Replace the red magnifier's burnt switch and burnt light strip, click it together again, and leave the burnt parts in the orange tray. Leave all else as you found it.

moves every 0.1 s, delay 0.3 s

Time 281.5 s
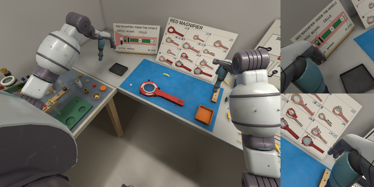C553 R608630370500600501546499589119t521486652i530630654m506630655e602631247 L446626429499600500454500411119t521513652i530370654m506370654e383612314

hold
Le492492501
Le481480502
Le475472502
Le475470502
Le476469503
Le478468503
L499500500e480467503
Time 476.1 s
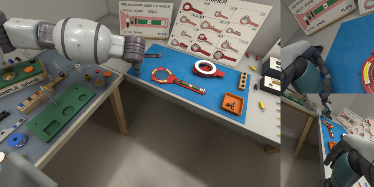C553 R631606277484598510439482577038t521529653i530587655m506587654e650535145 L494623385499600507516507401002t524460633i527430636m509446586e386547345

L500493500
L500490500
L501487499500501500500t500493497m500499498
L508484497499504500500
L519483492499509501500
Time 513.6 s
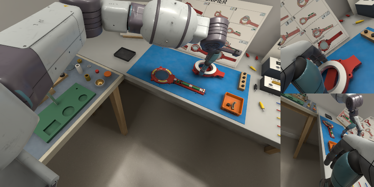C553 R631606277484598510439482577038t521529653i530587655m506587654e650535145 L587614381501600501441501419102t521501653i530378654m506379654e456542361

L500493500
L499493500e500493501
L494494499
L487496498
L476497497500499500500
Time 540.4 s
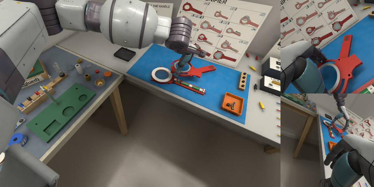C553 R631606277484598510439482577038t521529653i530587655m506587654e650535145 L549611376501600501442502418110t521507653i529376654m506376655e418539358

L469507495e469501489
L480509497e482501493
L491511499
L498508500
L499504500
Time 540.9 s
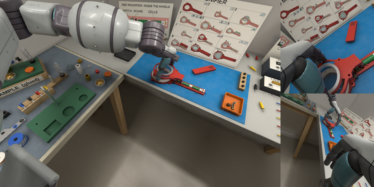C553 R631606277484598510439482577038t521529653i530587655m506587654e650535145 L530613373502600501443502418110t521507653i529376654m505376655e401539353

hold
hold
hold
L501501500499500499500
L501503500497500498500
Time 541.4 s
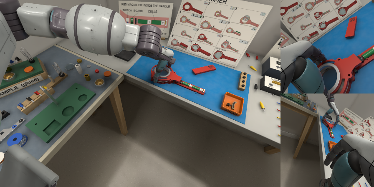C553 R631606277484598510439482577038t521529653i530587655m506587654e650535145 L529616372501600501443501418110t521507653i529376654m505376655e399540352

L500503500
L500503500
L500503500
L500503500
L500503500
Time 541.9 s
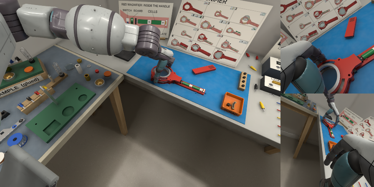C553 R631606277484598510439482577038t521529653i530587655m506587654e650535145 L529617372503600498443500418110t521507653i529376654m505376655e398541351

L500504500t499488502m501503500
hold
hold
hold
Lt500494501i500505501m500501500
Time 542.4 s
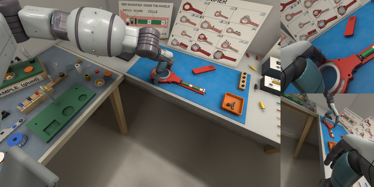C553 R631606277484598510439482577038t521529653i530587655m506587654e650535145 L529618372503600498443500418110t521507653i529376654m506376655e398542351

Lt501500500i500501500m500501500
L500499500t500501500i500499500m500499500
L500497500
L500495500t500501500i500499500m500498500
L500492500i500499500
L500489501501500502500t500503500i500496500m500496500
L500488501502501503500t500503500m500497500
L501492500i500499500m500499500
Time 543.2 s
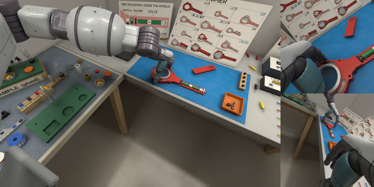C553 R631606277484598510439482577038t521529653i530587655m506587654e650535145 L529616372503600498443500418115t521509652i529374654m506374655e398541351

Lt501500500
hold
L500500500
Lt500496501i500504501m500501500
Lt500492501i500508501m500505500
Lt500489501i500510501m500508500
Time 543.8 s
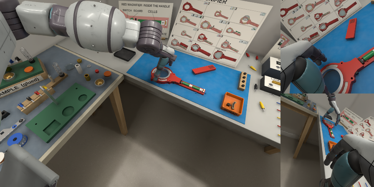C553 R631606277484598510439482577038t521529653i530587655m506587654e650535145 L529613373500600500442500418119t521512652i530372654m506372655e399540352

Lt500489500i500510500m500510500
Lt500489500i500510500m500511500
Lt500490500i500510500m500511500
Lt500495500i500510500m500511500
Lt500496500i500503500m500505500
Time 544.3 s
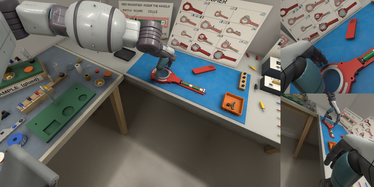C553 R631606277484598510439482577038t521529653i530587655m506587654e650535145 L529613373500600500442500418096t521499653i529384655m506382655e399540352

Lt500497500i500503500m500505500
Lt500497500m500503500
Lt500501500i500499500m500501500
Lt500493500i500504500m500503500
Lt500500499i501500500m500501500
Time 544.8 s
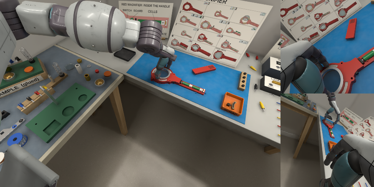C553 R631606277484598510439482577038t521529653i530587655m506587654e650535145 L529613373500600500442500418076t521491653i529394655m506394655e399540352

Lt500498500
Li500499500
L500502500
L500504500
L500506500e501500500
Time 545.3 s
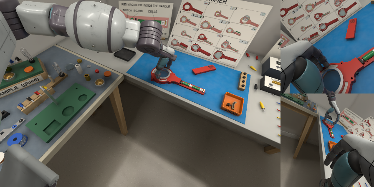C553 R631606277484598510439482577038t521529653i530587655m506587654e650535145 L529613373500600500442500418072t521488653i530395655m506396655e399540352

L500507500e503498501
L500509500i500501500e502501501
L500512500
L499514500i501501499
L499517500
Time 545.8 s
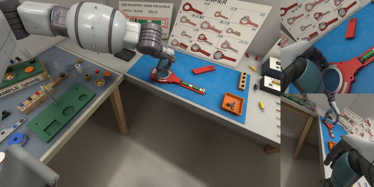C553 R631606277484598510439482577038t521529653i530587655m506587654e650535145 L529614373501600500442500418073t521489653i529395655m506396654e400539352

L499518500
L499518500i500501500
L499516500t501498500
L499513500m501499501
L499512500
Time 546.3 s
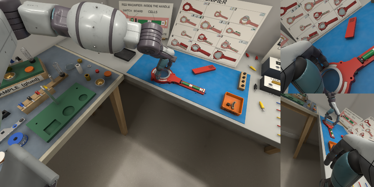C553 R631606277484598510439482577038t521529653i530587655m506587654e650535146 L530615373500600499442500418073t521489653i530395654m505396654e400540353

Li500502501
Lt501497501
hold
Lt502498501i500500501m500497501
L499510500t502503501i500496500m500493501
L499508500t502508501i500491500m500488501
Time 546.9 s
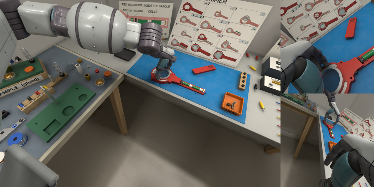C553 R631606277484598510439482577038t521529653i530587655m506587654e650535146 L529614373501600500442500418073t521489653i530396655m506396654e400540353

L499506500t502513500i499486499m500483500
L500503500t502515499m500483500
L500498500t500510499i500496500m500484500
L501494501t499502500
L508491501500504500500t499498500m500504500
L515491502500508500500t499497500i500501500m500508500
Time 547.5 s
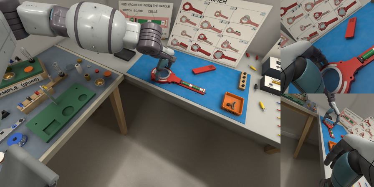C553 R631606277484598510439482577038t521529653i530587655m506587654e650535145 L529614372500600500442500418100t523502653i529382654m506379655e399540352

L521490503500510500500e515490506
L524490503500511500500e515492506
L520492502500510500500e514494505
L513495502500507500500m500501500
L506497501
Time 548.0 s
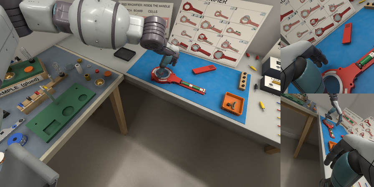C553 R631606277484598510439482577038t521529653i530587655m506587654e650535145 L535610373500600500435500424098t522501653i530384655m506382654e403537353

L502498500500501499500
L500500500
hold
hold
Lt500501500i499498500m500507499
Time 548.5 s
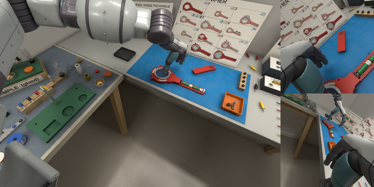C553 R631606277484598510439482577038t521529653i530587655m506587654e650535145 L541607374500600500427500432097t522501653i530384655m506383654e407535355

Lt500505500i497494500m500532489
Lt500510499i494491499m501551468
Lt500511499i493492499m502551452
Lt500508499i495493498m502530452
hold
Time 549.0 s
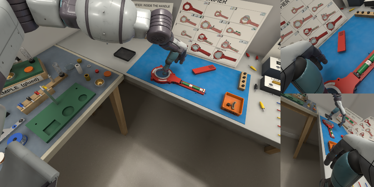C553 R631606277484598510439482577038t521529653i530587655m506587654e650535145 L541607374500600500427500432089t521506653i527377655m506415643e407535355

Lm501503487
Lm500501495
L501500500t500499500i499502500
L507501498501503500500t500495501i499505500m500500499
L514501496501506500500t500492501i500507500
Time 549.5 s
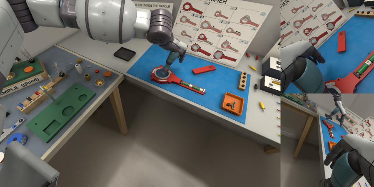C553 R631606277484598510439482577038t521529653i530587655m506587654e650535145 L541607374500600500427500432083t521513652i522374654m508446594e407535355

L524501494501509500500t500490501i500506499
L532500493502512500500t500490500i500506498
L539500491502514500500t500490500i500507499e531499508
L542500489503516499500t500489500i500508500e535495508
L544500489503517499500t500489500i500510497
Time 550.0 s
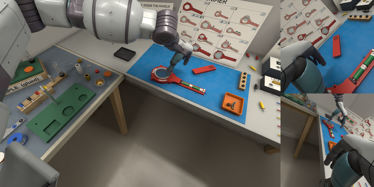C553 R631606277484598510439482577038t521529653i530587655m506587654e650535145 L549608372501600501420501440068t522504653i522385655m508446593e412536357

L544502489503517500500t500490497i501511491
L545500489503516499500t501489490i502511486
L544501489502516499500t502489484i503509484e540498503
L544500489502517500500t502491483i502509489
L544499490503517500500t501493489i501509495
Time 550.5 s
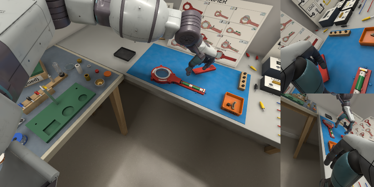C553 R631606277484598510439482577038t521529653i530587655m506587654e650535145 L572608367502600506406504467044t522487652i522401649m508446593e431535361

L544502489503516500500t500493495i501510499
L544501489503516500500t500491498i501510500e543501497
L544500489504517500500t500492500i501505500e544501495
L544499489504517501500t500494500i500504500e544505493
L543500489503516501500t500494500i500502500e545509491
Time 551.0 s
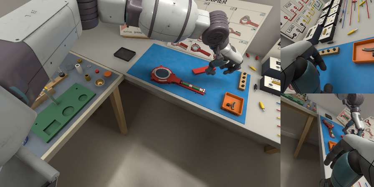C553 R631606277484598510439482577038t521529653i530587655m506587654e650535145 L597609361504599510400504498022t524473634i525416635m508446593e454535361

L541503490503515501500t500502499i500503499e543511489
L535503492503513500500t501496497i502509496m500500497e537510489
L527507493502510500500t500501500i500501500m500500499
L517510496502506500500t500497501i500498501m500500501
L508510498501503500500t500500501i499497502m500500502
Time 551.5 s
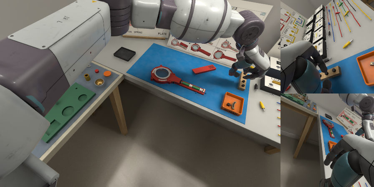C553 R631606277484598510439482577038t521529653i530587655m506587654e650535145 L620608356505599514404501528011t524466633i526422635m508446593e479538357

L501507500t501493498i501506498m500500498
Lt500499500i500499500m500500501
Lt500499501m500500501
hold
hold
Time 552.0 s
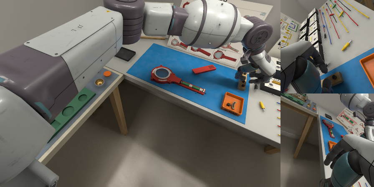C553 R631606277484598510439482577038t521529653i530587655m506587654e650535145 L626613354506599516407500536004t525460632i527426634m509446591e488543353

hold
L500501498
L499501496
L499503495
L498504496
L498506496
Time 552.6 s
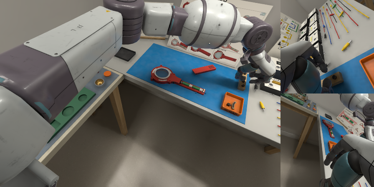C553 R631606277484598510439482577038t521529653i530587655m506587654e650535145 L626613354506599516407500536007t525462634i527422635m509446593e488543354

L499507497
L500509498
L500510500
L500509500e501501499
L500506500
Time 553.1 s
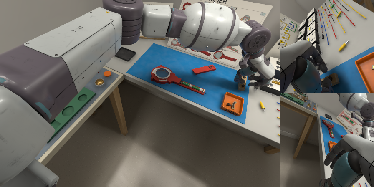C553 R631606277484598510439482577038t521529653i530587655m506587654e650535145 L625616351506599516407500536007t525462634i527422635m509446593e488545354

L500502500
hold
hold
hold
Lt500496500i500503501
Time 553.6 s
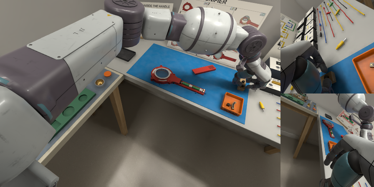C553 R631606277484598510439482577038t521529653i530587655m506587654e650535145 L625620352506599516407500536007t524462634i527422635m509446593e488546353

Lt500495500i500504501
Li500505500
Lt500496500i501506500
Li500500499
Lt499497499
Lt500500499i501503498m500500499
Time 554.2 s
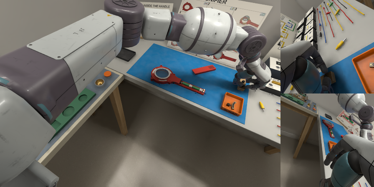C553 R631606277484598510439482577038t521529653i530587655m506587654e650535145 L625620352506599516407500536002t525457634i526425636m509446593e488546353

Lt500500499i501505499m500500496
Lm500501496
Lt500499499m500500496
Lm500500496
Lt500498499i500502499m500500496
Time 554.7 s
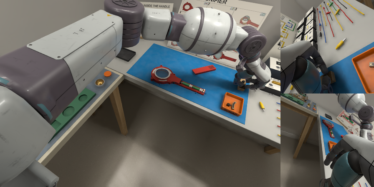C553 R631606277484598510439482577038t521529653i530587655m506587654e650535145 L625620352506599516407500536000t524455633i527428635m509446592e488546353

Lm500500496
Lm500500497
L500499500
L500497500
L500497500
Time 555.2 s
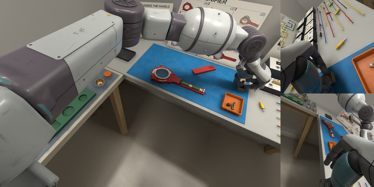C553 R631606277484598510439482577038t521529653i530587655m506587654e650535145 L625620352506599516407500536000t524456633i527429635m509446585e488546353

hold
hold
L500497500
L500494500
L500492500
